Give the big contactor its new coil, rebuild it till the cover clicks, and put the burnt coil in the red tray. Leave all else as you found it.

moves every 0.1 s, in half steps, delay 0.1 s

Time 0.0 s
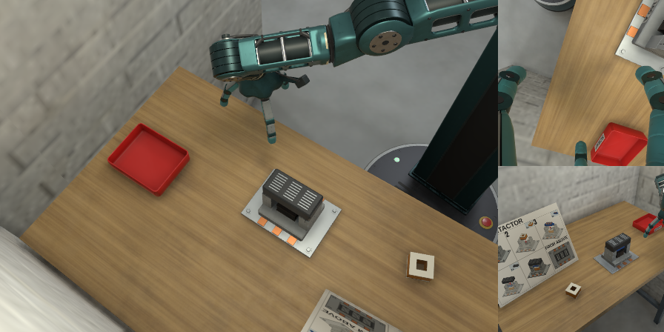C563 R496726401500600500432500427147t500416653i573542653m427542653e548654395

hold
R484494499500496506500t500506500i495497500m505497500
R458486500498492518500t500512500i490494500m510494500e504516499
R434476496500494534500t500511500i490494500m510494500
R418472493500502546500t500509500i491495500m509495500
R420472488499516550500t500506500i491495500m509495500
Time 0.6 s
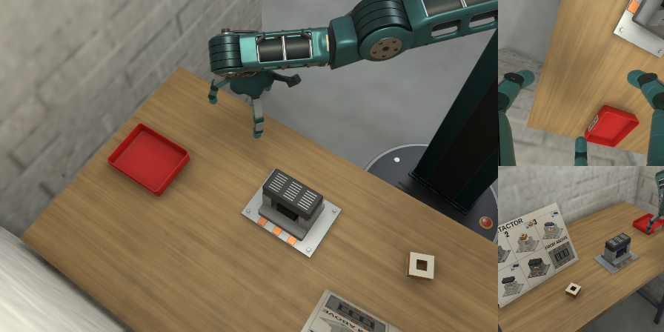C563 R486722401484599500435489425128t500427653i563536653m437536653e549658395

R435480486496532547500t500505500i491495500m509495500
R450486484493542542500t500505500i491495500m509495500
R461490486491544537500t500507500i497498500m503498500
R468488488489546536500t500508500i497498500m503498500
R474488490487546534500t500508500i497498500m503498500
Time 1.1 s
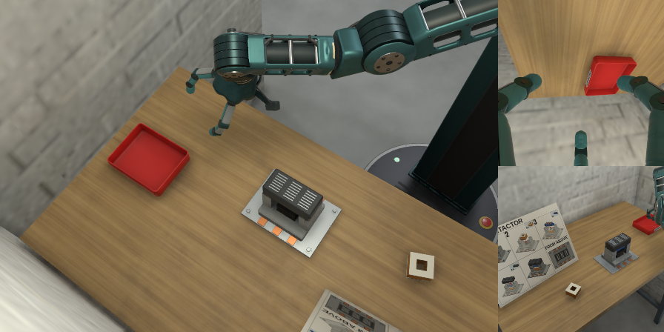C563 R470717398449586507425459448106t500437653i552530653m448530653e551665393

R480486492486548531500t500501500i492496500m508496500
R483486493484548531500t500513500i476486497m524486497
R490488493483548528500t500501500i499500500m501500500
R496490492481550528500t500507499i495497499m505497499
R500490494480550525500t500496499i512507500m488507500
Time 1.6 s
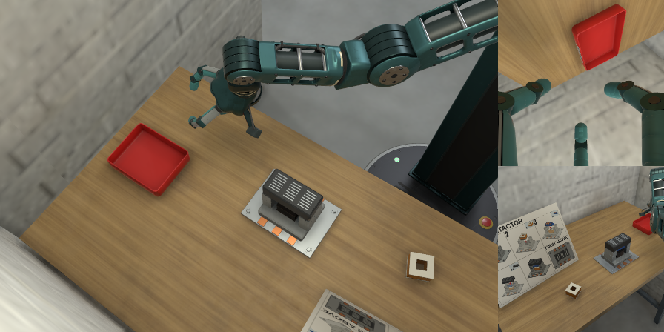C563 R465714396434571522426434489079t500447653i539523652m460523652e554672391

R506492494478550523500i507504500m493504500
R511492493477550520500t500496500
R517496493475550519500
R522498490474550517500
R525502487472550514500
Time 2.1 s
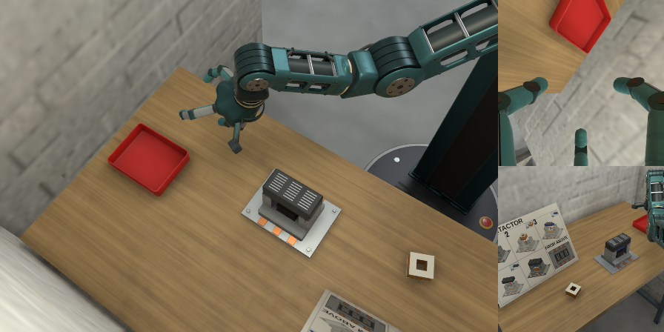C563 R468712395435565539445424534094t500444652i548528653m452528653e558678390

R528502486471550512500
R533506483472550510500
R538508480470548509500
R541510477468548507500
R544510474467548504500
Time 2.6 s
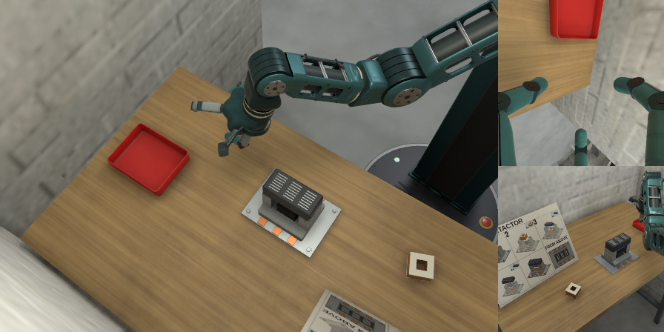C563 R477713390448570548476434571095t500444652i548528653m452528653e562684388

R546510468466548502500
R549512463465548499500
R550512459463548497500
R554512456463546492500
R557510451461544492500
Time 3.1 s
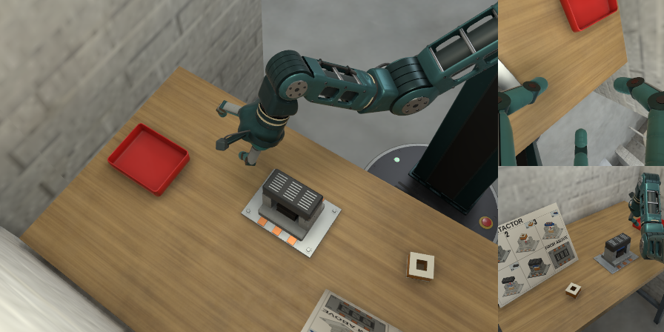C563 R489717381468585542512460591095t500444652i548528653m452528653e567690387

R558510447461542490500
R560506443460542487500
R560502441459542483500
R561500438460540481500
R555496444466534483500
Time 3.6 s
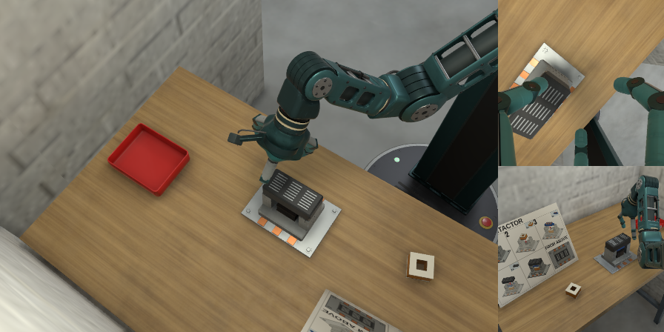C563 R506718366489598517544489589095t500444652i548528653m452528653e572696387

R545496456471526485500
R528496471482516490500
R512498487
R503500497499500497500
hold
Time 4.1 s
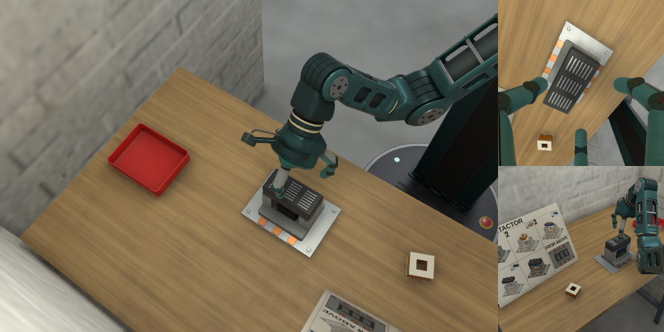C563 R514718357500600500557500582095t500444652i548528653m452528653e575699386

hold
R501514496
R501538490
R502558488
R502566492497500501500
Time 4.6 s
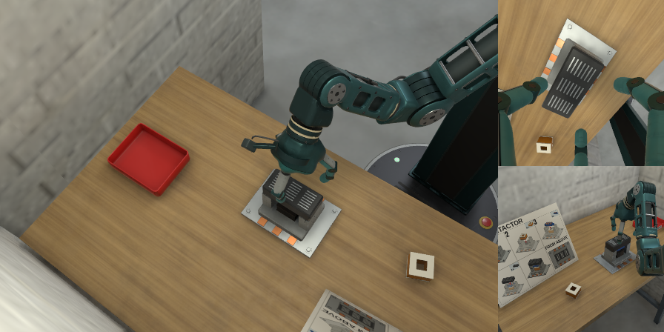C563 R514723356500600500557499582095t500444652i548528653m452528653e576700386

R501560498
R500546500
R500526500
hold
hold
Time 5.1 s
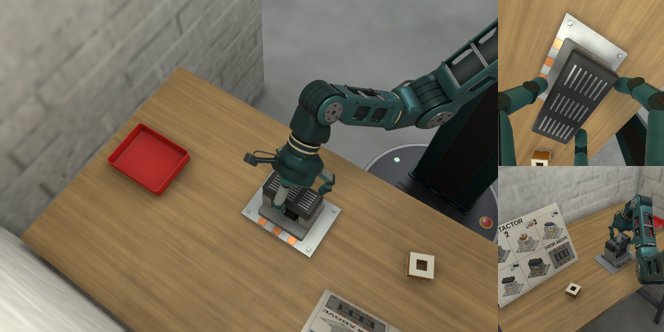C563 R514734355500600499557501582095t500444652i548528653m452528653e581704388

Rt500501500
Rt500505500i496498500m504498500
hold
Rt500505500i496498500m504498500
Rt500505500i496498500m504498500
R500500500t500505500i496498500m504498500
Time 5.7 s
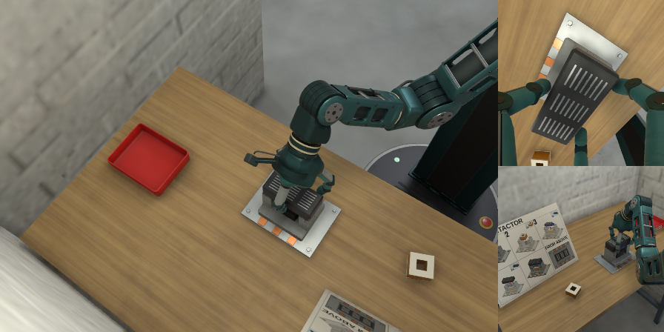C563 R514734355500600499557501582087t500448652i545526653m455526653e582705388

Rt500501500i496498500m504498500
Rt500499500i496497500m504497500
Ri496497500m504497500
Ri496497500m504497500
Ri496497500m504497500
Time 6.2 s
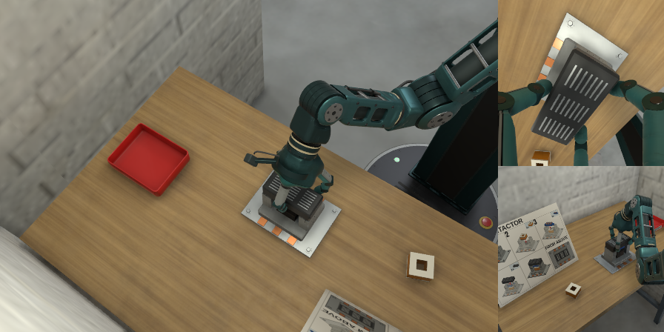C563 R514734355500600499557501582078t500450652i540523653m460523653e582705388

Ri495497500m505497500
hold
Ri495497500m505497500
Ri495497500m500500499
Rm499500500
Ri495497500
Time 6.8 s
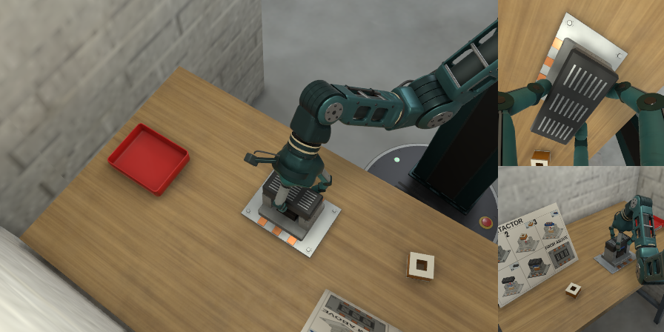C563 R514734355500600499557501582070t500449652i534519653m465520652e582705388

Ri494497499
hold
Ri494496499
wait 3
Ri494496499
hold
Rt500506499i491495497m508495498
Rt500518497i478487491m521488493
Rt500528493i466481482m532482485
R501500498500500500500t500530493i465480481m530482485
Rt500532492i467480482
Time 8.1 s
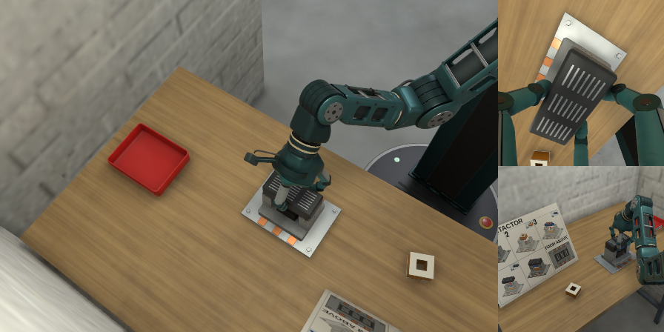C563 R514735356500600499557500582060t500450652i528516652m472516651e582705388

Ri469481483m526485487
Ri470481483
Ri470481483m525484487
Ri470481483m525484487
R497494495i470480483m525484487
R497484495i471480483m525484487
R497476495i471480483m525483487
R499466496i471479483m524483487
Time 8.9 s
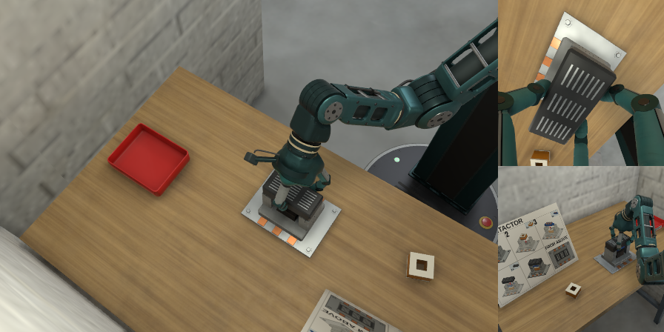C563 R514734356500600500557500582058t500449652i527515652m473515651e582705388

R499470516i472480484m523484488
R498482547i474480484m521484489
R494498580i474479484m520484489
R492520600i474479484m520484489
R493536611i475478484m519483489
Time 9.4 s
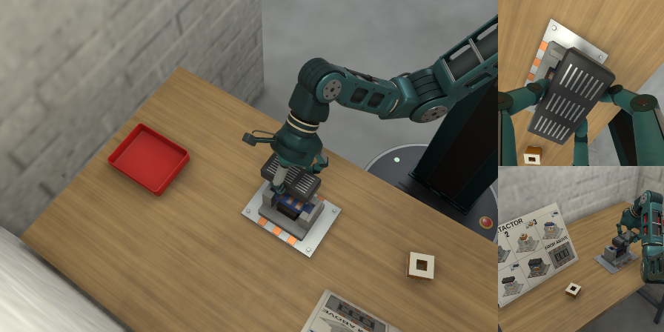C563 R513730366500600499557501582056t500448652i525515651m475514650e580704391

R493542611i475478484m519483489
R494548605499500502500i475478484m519483489
R494554601i476477484m518483489
R496562580i476477484m518483489
R496566553i476477484m518483489
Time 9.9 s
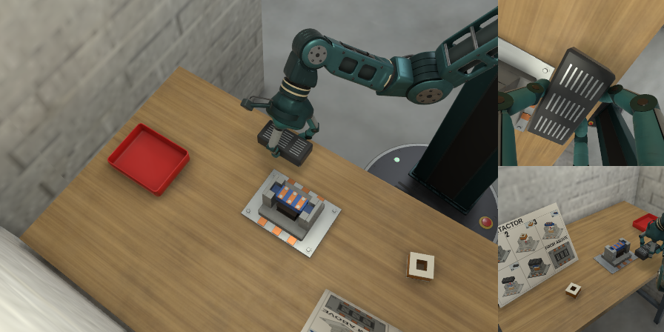C563 R512743394499600499557501582056t500448652i526515651m475514650e584708405

R499560525i476477484m517483490
R501544509i477476484m517483490
R503524499i477476484m516483490
Ri477476484m516483490
Ri477476485m516483491
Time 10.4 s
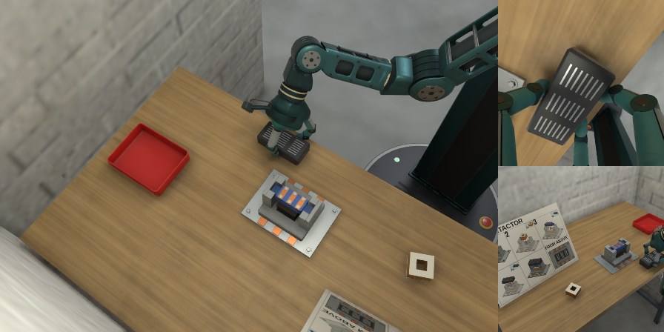C563 R511754399499600499557501582056t500448652i526515651m475514650e586709407

R500500500i478476485m515483491
Rt500532492i477478486m515485492
Rt500516498i489490495m507492497
R498500499t500499500i500500501m501500500
R498498499i501500500m499500500
Rt500499500i501501500m499501500
R500498500t500499500i501501499m498501500
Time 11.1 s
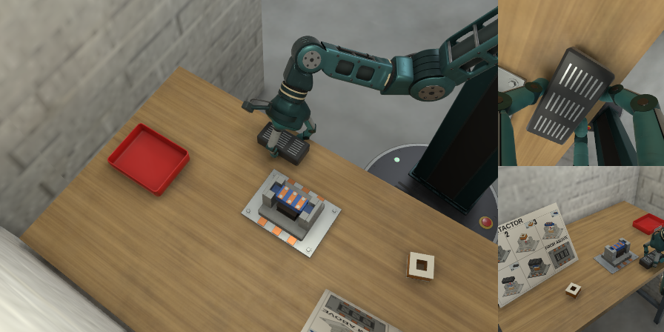C563 R511754399499600499557501582060t500446652i527515652m474515651e586709407

R500496500t500498500i502501500m497502500
R500478500t500492500i514508500m485508501
R500452500t500487500i526515500m477513501
R500424494t500491500i520512500m481511501
R502404488t500499500i507504500m493504501
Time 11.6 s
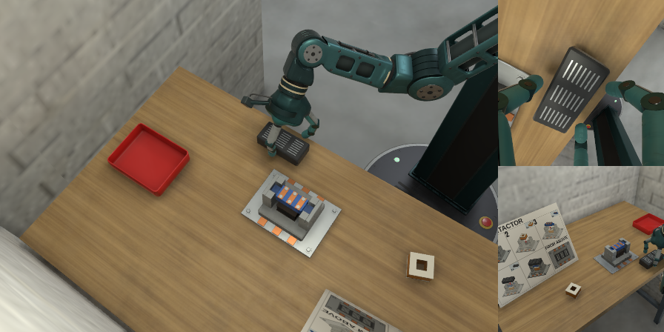C563 R511747398499600499557502582092t500435653i544525653m458524652e586709407

R504414459t500514500i496498500m504497500
R506446420t500518500i495497500m504497500
R509476390t500515500i496497500m504498500
R510486382501500498500t500509500i496497500m503498500
R509490383t500504500i496498500
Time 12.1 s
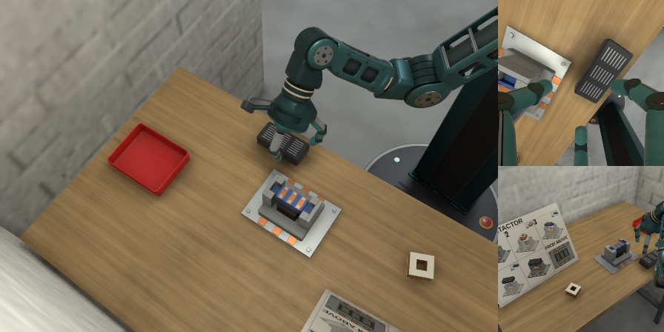C563 R513732381499600499557501582082t500451653i544525652m457525652e581706401

R509492385t500507499i490494499m510494499
R508500402t500501500i498499500m501499500
R506512427500500500500t500499500
R505516458
hold
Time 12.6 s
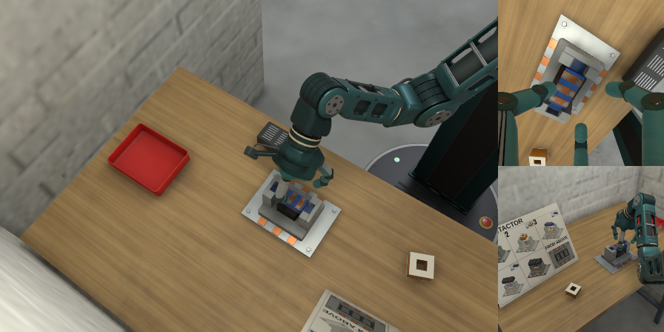C563 R515732357500600500557500582073t500455652i539522652m461522652e581704389

hold
hold
hold
hold
R499518497
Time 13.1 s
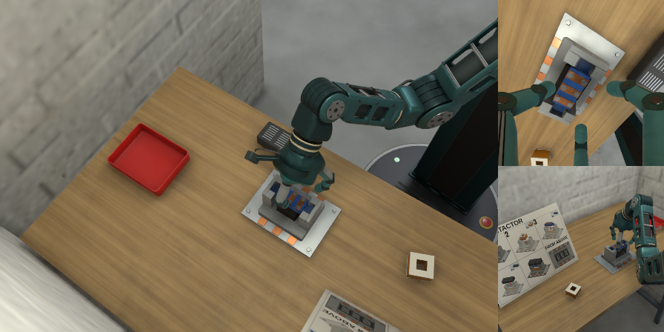C563 R515733356500600500557500582075t500454652i540523652m460523652e582705388

R499534497
R500540500
R500530500
R500518500
hold
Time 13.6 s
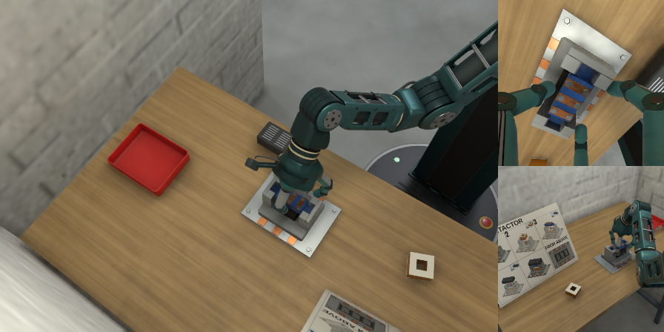C563 R515740355500600500557500582075t500454652i540523652m460523652e584706388

hold
Rt500503500i498499500m502499500
Rt500505500i496498500m504498500
hold
Rt500505500i496498500m504498500
Rt500505500i496498500m504498500
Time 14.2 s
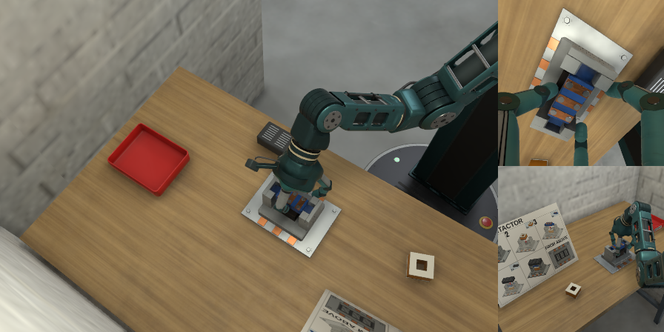C563 R515741355500600500557500582067t500458652i537521652m463521652e584706388

Rt500505500i496498500m504498500
Rt500499500i496497500m504497500
Rt500499500i496497500m504497500
Ri495497500m504497500
Ri495497500m504497500
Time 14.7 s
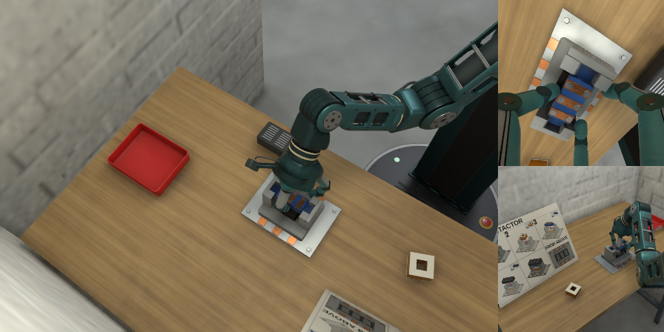C563 R515741356500600500557500582059t500460653i533519653m469518652e584706388

Ri495497500m504498500
Ri495497500m504498500
Ri494497499m504498500
Ri494497499m504498500
Ri494497499m504498500
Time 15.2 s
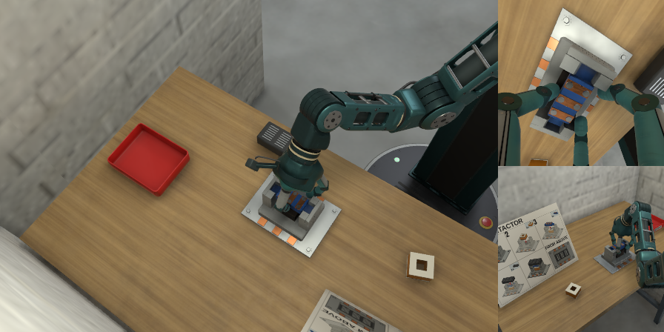C563 R515741356500600500557500582051t500460653i528516653m474515652e584706388

Ri495497500m504498500
Ri495497500m504497500
Ri495497500m504497500
Ri494497499m504497500
Ri494497499m504497500
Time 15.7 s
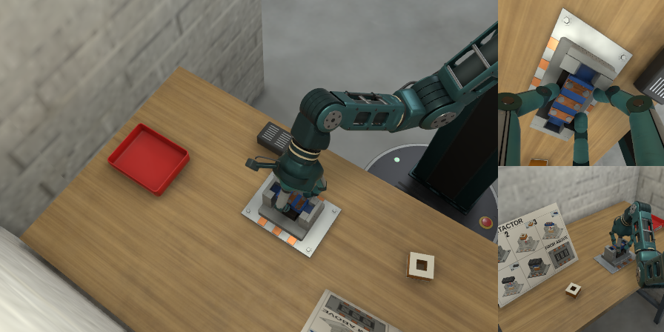C563 R515741355500600500557501582043t500460653i523513653m480511653e584706388

Ri494497499m504497500
Ri495497500m505497500
Ri495497500m505497500
Ri495497500m505497500
R500500500i495497500m505497500
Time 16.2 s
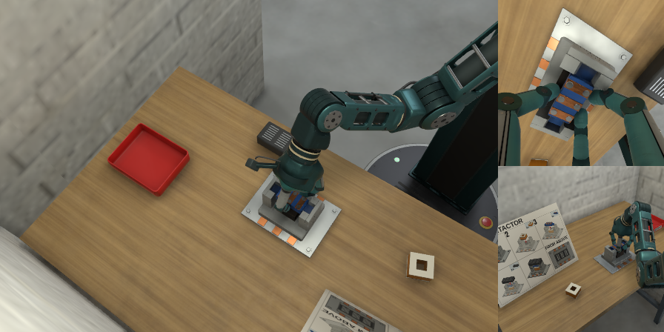C563 R515740355500600500557501582033t500460653i516509653m486508653e584706388

Ri495497500m501500500
Ri495497500
Ri495497500
Rt500502500i498499499m503498499
Rt500506499i495497497m507496497
Rt500509498i491495494m511494494
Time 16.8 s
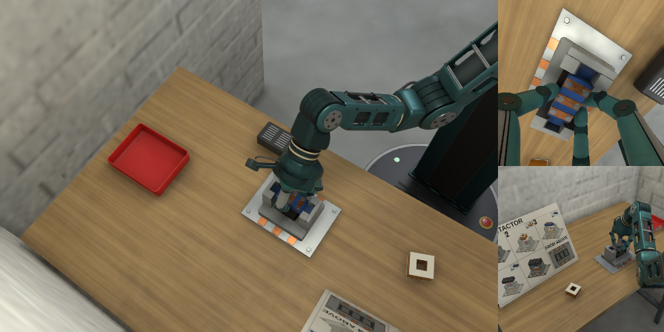C563 R515740356500600500557501582027t500460653i511506654m488507653e584706388

Rt500511497i490494493m511494493
Rm509495495
Rt500511497i493495496
Ri494495497m507495497
Ri494495497m506495497
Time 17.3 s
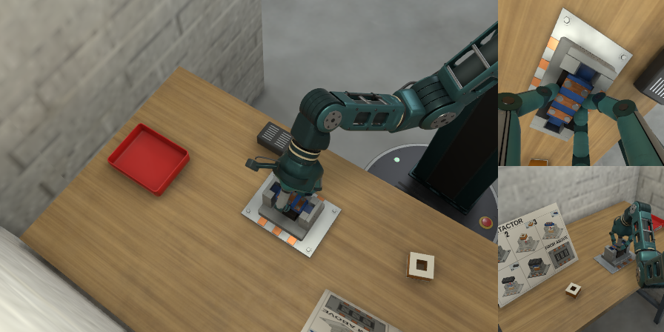C563 R515741355500600500557500582021t500461653i508504651m492504651e584706388

Ri494495496m506495496
R500496500i494494496m506495496
R500484500i494494496m506494496
R500464500i494494496m506494496
R502436501i495494496m506494496
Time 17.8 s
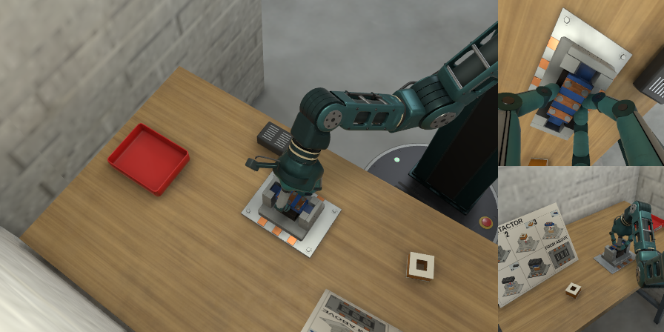C563 R515740355500600500557500582021t500461653i508505651m492504651e584706388

R510424507i495494496m506494496
R535462528i495493496m505494496
R560518548497500501500i495493496m505493496
R576556559497500501500i495493496m505493496
R576566559497500501500i496493496m505493496
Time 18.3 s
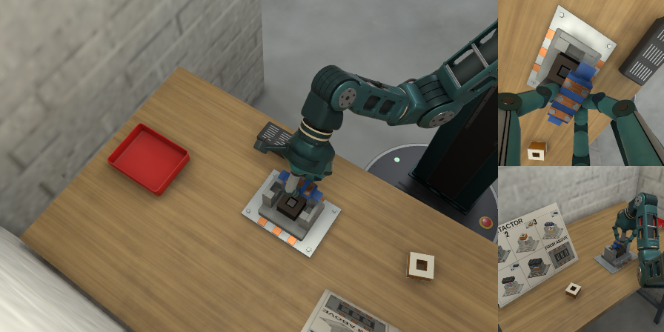C563 R521730360499600499557502582021t500461653i508504651m492504651e586708391

R573570556497500501500i496493496m505493496
R567574553i496493497m504493497
R547574538499500502500i491495495m509495495
R527570521
R510552507500500500500
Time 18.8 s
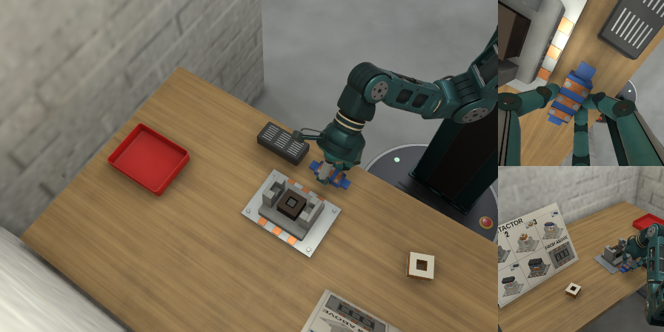C563 R538749374497600497557504582021t500461653i508505651m492504651e609719400

R503534503
R500518500
hold
hold
hold
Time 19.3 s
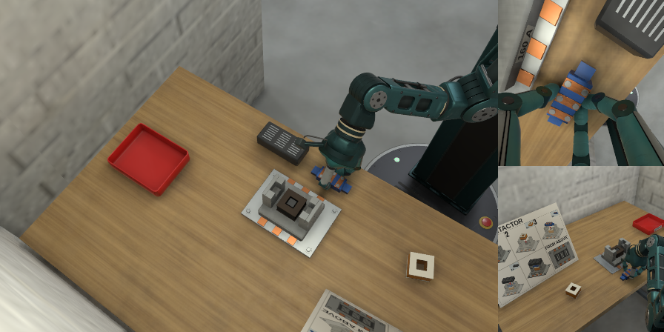C563 R539757375497600497557504582021t500460653i507504651m493504651e614720400

Rt500505499i496498498m504497498
R500498500t500499500i499500500m501500500
R500496500i501501500m499500500
Rt500499500i502501500m498501500
R500496500t500499500i502501500m498501500
R500492500t500498500i503502500m497502500
R500472500t500492499i512507500m488507500
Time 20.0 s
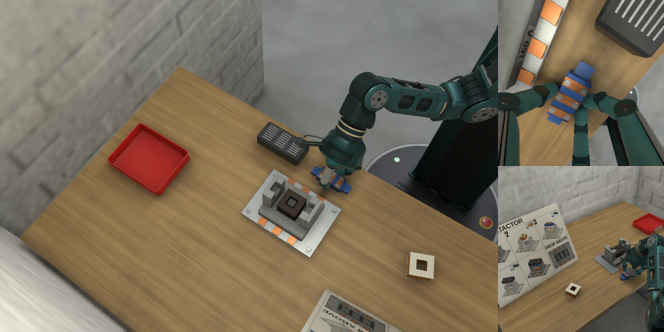C563 R539756375497600497557504582026t500457653i509505651m491505652e613720400

R497450497t500487500i522512501m479512501
R481432486t500484500i528516501m472516501
R463426472501500498500t500483500i527515501m473515501
R441434454503500497500t500483500i523513500m477513500
R427448444503500497500t500489500m485509500
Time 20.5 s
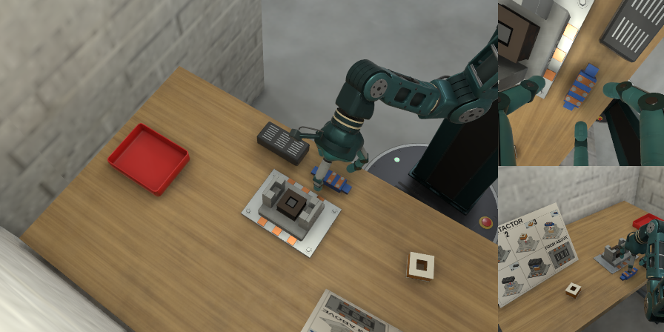C563 R534741371497600497557504582085t500437653i539523653m461522653e605718398

R423456438503500497500t500496500
R426460441503500497500t500501500
R442478452t500503500
R460496468t500504500
R479504485t500505500
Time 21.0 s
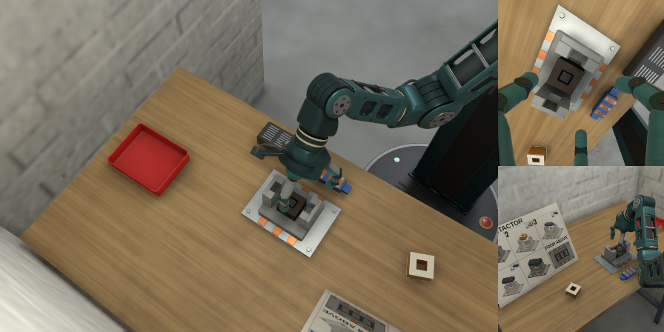C563 R517733357500600500557500582105t500432653i550529652m450529653e584706389

R493502496t500505500
Rt500505500
Rt500504500
R500504500t500504500
R500522500t500503500
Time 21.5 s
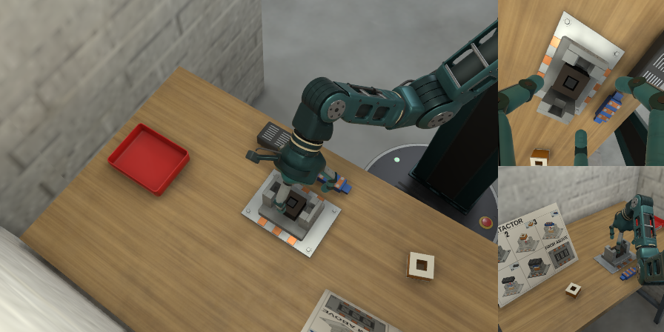C563 R515733356500600500557500582101t500439653i550529652m450529653e582705388

R501542503
R501554503
R502556501
R500546500
R502534501
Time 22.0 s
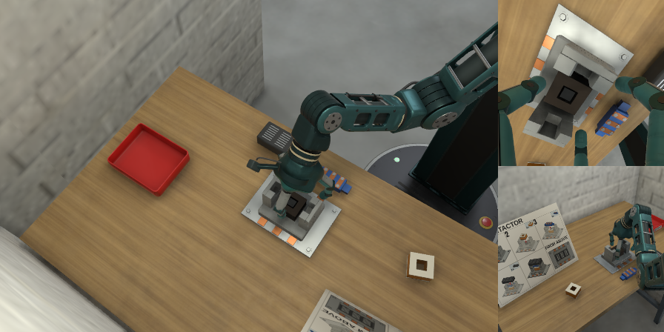C563 R515745356500600500557500582099t500441653i550529652m450529653e585707389

R500516500
R500506500
hold
Rt500502500i497499500m502499500
Rt500504500i496497500m503498500
Rt500504500
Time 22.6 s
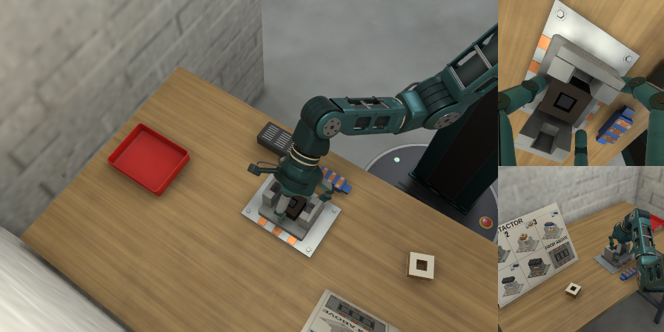C563 R515748356500600500557501582097t500442653i549528652m450529653e586708389

Rt500503500i496497500m504498500
Rt500503500i496497500m504498500
Rt500503500i496497500m504498500
Rt500504500i496497500m504498500
Rt500499500i496498500m504498500
